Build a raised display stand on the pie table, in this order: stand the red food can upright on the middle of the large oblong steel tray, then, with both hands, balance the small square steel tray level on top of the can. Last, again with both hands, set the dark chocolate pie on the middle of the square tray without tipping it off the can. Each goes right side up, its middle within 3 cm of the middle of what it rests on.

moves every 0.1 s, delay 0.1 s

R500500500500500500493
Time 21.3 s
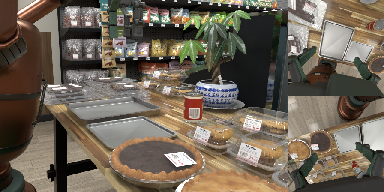C512 R487499435500600500450500587138e441456362 L473497536500600500550500413138e403445590

R502501500500498500500 L504502498501501499500
R505504501501495499483 L511506495501503498500
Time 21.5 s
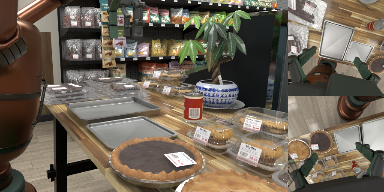C512 R487499435500600500450500587136e441456362 L473497536500600500550500413138e403445590

R509507502503491498500 L522513491502507495500
R513510502504487498484 L533521486503510493500
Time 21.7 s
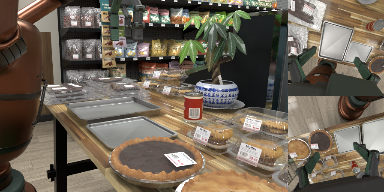C512 R487499435500600500448500585122e441456362 L475498535501600501548500412138e404445589

R516511502504485498500 L543527481504513491500
R518512502504483497481 L550530477505515489500
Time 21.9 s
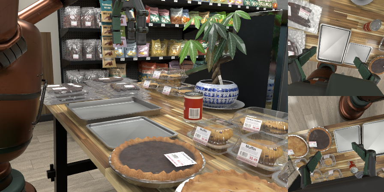C512 R490501436501600503442498581114e441457362 L481501533505600502543500410138e406447587

R519513503505483497500 L555532475504516487500e527519477
R518513503505483497485 L556533475504517486500e526520477
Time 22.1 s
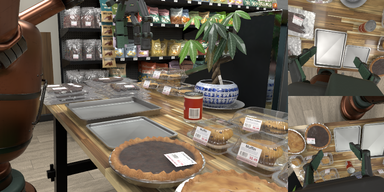C512 R493503436502600505435497576099e442458361 L489506530510599504535500407138e411450584

R517513503505484497500 L556533475503517486500e524521478
R518513503505484497482 L556533475503517486500
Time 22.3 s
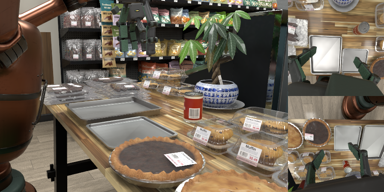C512 R495505436503600508428496569092e442459361 L498512526518598505527500404138e416453580

R518513503505483497500 L557533475502517486500
R518513503505483497482 L556533475501517485500
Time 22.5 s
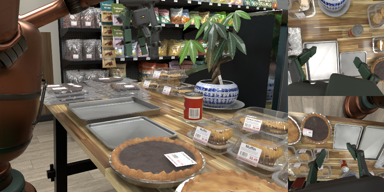C512 R498507437503599511422496562080e442459361 L507517522525597505518500402138e420457576

R518513503504483497500 L556534475500517485500
R518512503504484496482 L556533474500517485500
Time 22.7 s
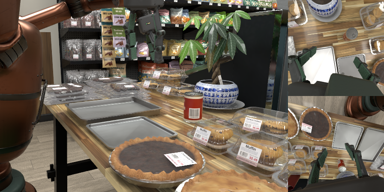C512 R501510437503599514416495554069e442460361 L516522518532595503508500400138e424461573

R518512503504483497500 L557533474499517485500e519533480
R517513503505483497484 L557533474499517485500
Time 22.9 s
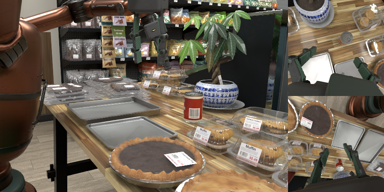C512 R504512438504599517411495546057e443461361 L525528514539592500499500400138e427467570

R517513503505483497500 L555531475498516486500
R518513503505484497489 L551530478498515487500
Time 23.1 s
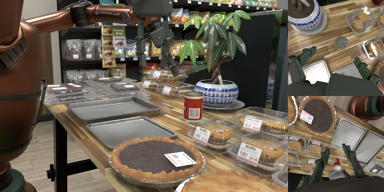C512 R507514438503598520407495537048e445462361 L534533510545589495490500401138e430472566

R516511502504486497500 L544524481498513489500
R512509502503488498500 L534519485498511490500
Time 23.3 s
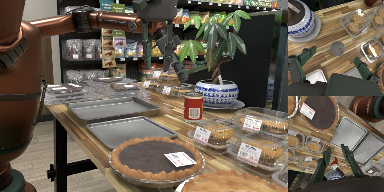C512 R510516439503597523404496528040e446463361 L542538506550586490482500402138e433478562

R507505501502492498500 L523512490498507493500
R503502501 L512506495
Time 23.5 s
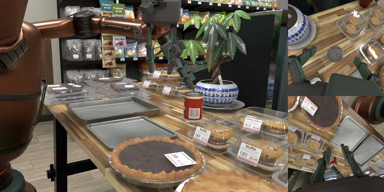C512 R512518439502597525403496522040e447464361 L548541504553584487476500403138e434483559

hold
hold
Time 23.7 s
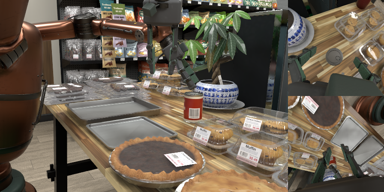C512 R513518439502597525402497520040e447464361 L550542503555582485474500403138e435486557

hold
hold
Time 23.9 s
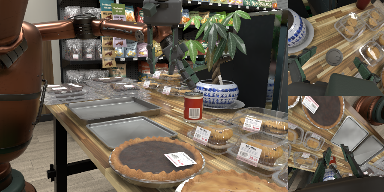C512 R513518439502597525402497520040e447464361 L550542503555582485474500404138e435486558

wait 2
L499499500
R499499500 L499498500
hold
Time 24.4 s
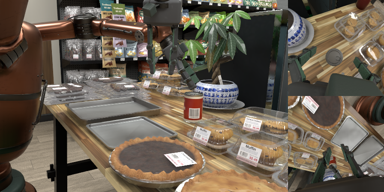C512 R513518439502597525402497520040e447464361 L550542503555582485474500403138e435486558

hold
R499499501
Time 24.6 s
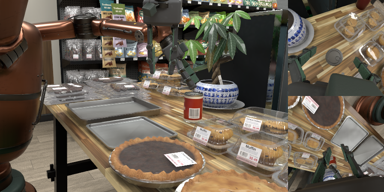C512 R513518439502597525402497520040e447464361 L550542503555582485474500403138e435486558

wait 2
R499500500
R499501499499498500500
R500505498498494499500
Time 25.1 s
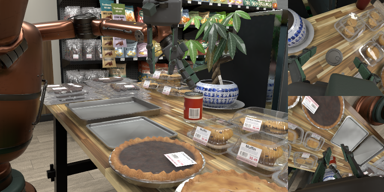C512 R513518439502597525402497520040e447464361 L550542503555582485474500403138e435486558

R502511496495488499500
R503516495492481498500
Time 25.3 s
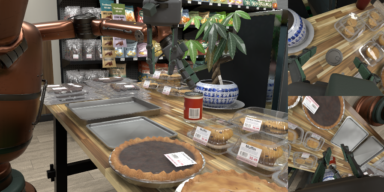C512 R512518439502597524402497518040e447465361 L550542503555582485474500403138e435486558

R505520495489475497500
R506520497487471497500e529524508
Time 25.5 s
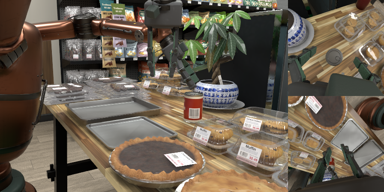C512 R513520438501598521400499509040e450466361 L549542503555582485474500403138e435486558

R506518499485469497500e531521512
R507514502485469497500e531516516
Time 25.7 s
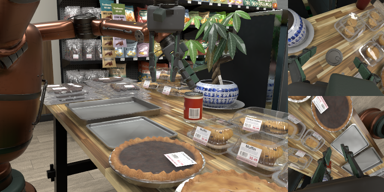C512 R514524437500599515400501494040e454470362 L550542503555582485474500403138e435486558

R507510504485471497500e529513517
R506506504488478497500e522508515
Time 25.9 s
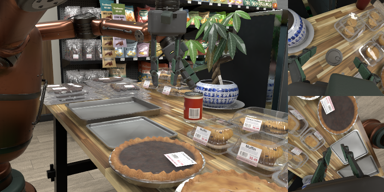C512 R515526437499600507403501478040e459473364 L550542503555582485474500403138e435486558

R504503502492486498500e514504510
hold
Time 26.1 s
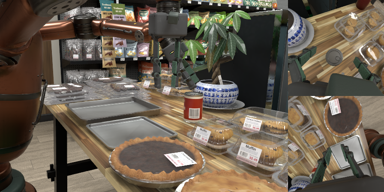C512 R516528438501600500407500464040e463475367 L550542503555582485474500403138e435486558

hold
hold
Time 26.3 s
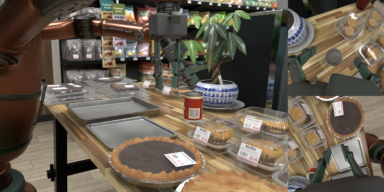C512 R517528438502600497409500458040e464475368 L550542503555582485474500403138e435486558

hold
hold
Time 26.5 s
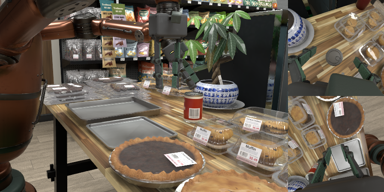C512 R517528438502600496409500458040e464475368 L550542503555582485474500403138e435486558

L499506500500500500491
L499513500500500500480
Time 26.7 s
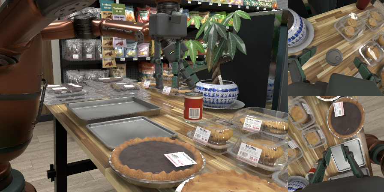C512 R517528438502600496409500458040e464475368 L550542503555582485474500403138e435486558

L499522501
L500527501500500500475
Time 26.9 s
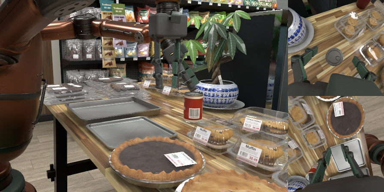C512 R517528438502600496409500458040e464475368 L549544503555582485474500403126e435487558

L500529501e500514502
R499499501 L499529501500500500485e501513501
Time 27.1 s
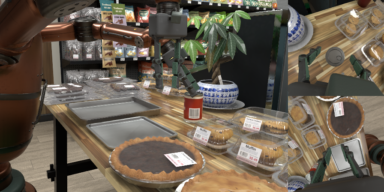C512 R517528438502600496409500458040e464475368 L550549503555582485474500403109e435489558

L499527501
L499522501
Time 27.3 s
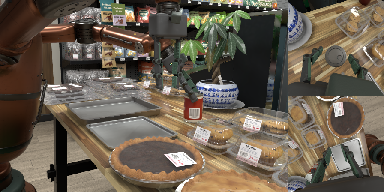C512 R517528438502600496409500458040e464475368 L550554503555582485474500403098e435491558

L499514501
hold
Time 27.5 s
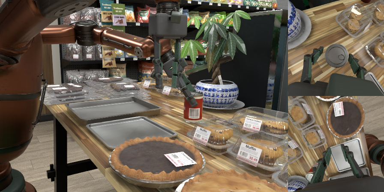C512 R517528438502600496409500458040e464475368 L549557503555582485474500403098e436493558

hold
L500500500500500500465
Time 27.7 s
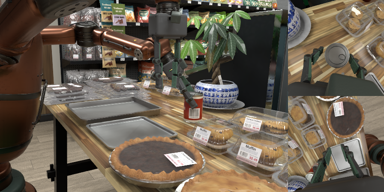C512 R517528438502600496409500458040e464475368 L549558503555582485474500403098e436494558

hold
hold
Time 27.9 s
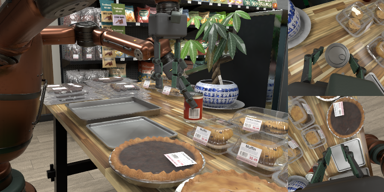C512 R517528438502600496409500458040e464475368 L549558504555582485474500403094e436494558

hold
hold
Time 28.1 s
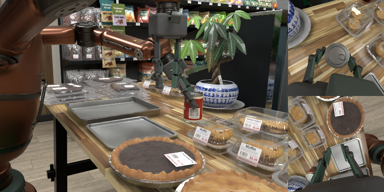C512 R517528438502600496409500458040e464475368 L550558503555582485474500403078e436494558

hold
hold
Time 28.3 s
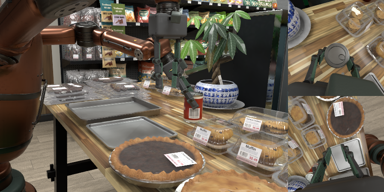C512 R517528438502600496409500458040e464475368 L549558503555582485474500403071e436494558

hold
hold
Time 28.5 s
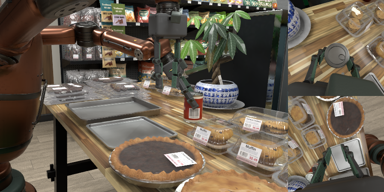C512 R517528438502600496409500458040e464475368 L549558503555582485474500403071e436494558

hold
L499491501
L498481501
L494466503500501499500
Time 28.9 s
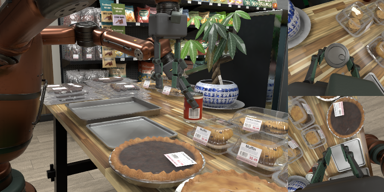C512 R517528438502600496409500458040e464475368 L549558503555582485474500403071e436494558

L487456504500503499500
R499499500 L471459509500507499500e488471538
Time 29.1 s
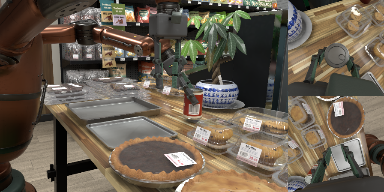C512 R517528438502600496409500458040e464475368 L549553504555582485474500404071e435492559

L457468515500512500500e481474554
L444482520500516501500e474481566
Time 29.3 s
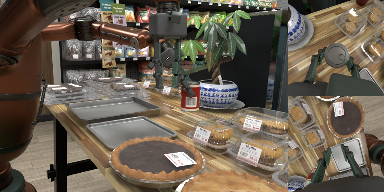C512 R517528438502600496409500458040e464475368 L545546505555582483470500405071e434488563

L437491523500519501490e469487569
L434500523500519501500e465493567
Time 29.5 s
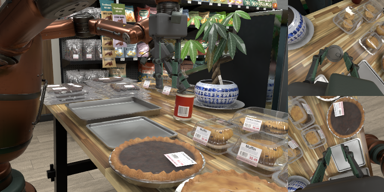C512 R517528438502600497409500458040e464475368 L536543508554581478462501407063e430484574

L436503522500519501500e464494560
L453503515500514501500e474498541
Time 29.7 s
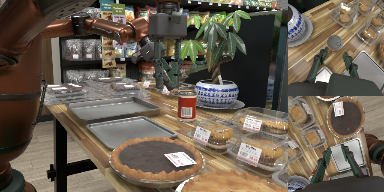C512 R517528438502600497409500458040e464476368 L526543512552581473453501412061e425482585

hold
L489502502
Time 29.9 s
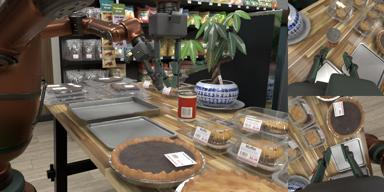C512 R517528438502600496409500458040e464475368 L518543514550581469446501416061e419482593

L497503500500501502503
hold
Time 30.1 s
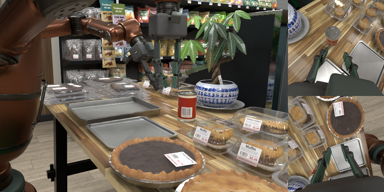C512 R517528438502600496409500458040e464476368 L517543514548582468445501417061e418482595

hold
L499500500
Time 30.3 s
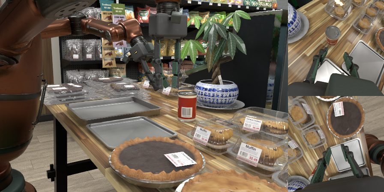C512 R517528438502600496409500458040e464476368 L517543515548582468444500417064e418482595

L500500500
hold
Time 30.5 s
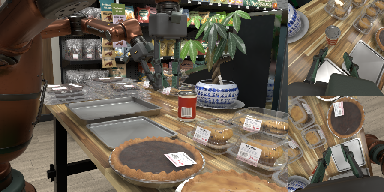C512 R517528438502600496409500458040e465476368 L517543515548582468444500417064e418482595

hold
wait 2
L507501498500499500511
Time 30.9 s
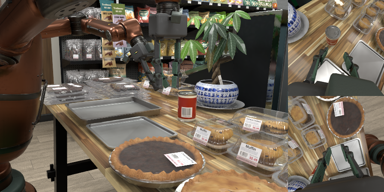C512 R517528438502600496409500458040e465476368 L517543515548582468444500417064e418482595

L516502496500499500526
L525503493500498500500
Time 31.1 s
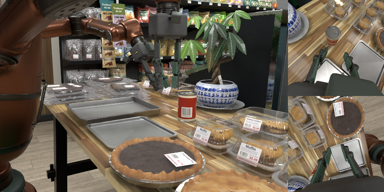C512 R517528438502600496409500458040e465476368 L517543514548582469445500417067e418482595

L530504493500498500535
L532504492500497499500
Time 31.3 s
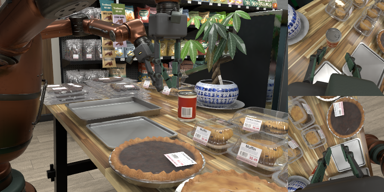C512 R517528438502600496409500458040e465476368 L522544513548582469445500416082e420483592

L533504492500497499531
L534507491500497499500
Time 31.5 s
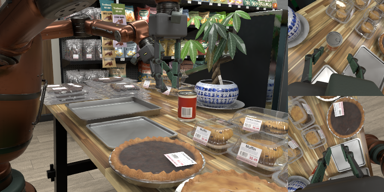C512 R517528438502600496409500458040e465476368 L527545512548582470447500415099e423484588

L536512489500497499507
L535521488
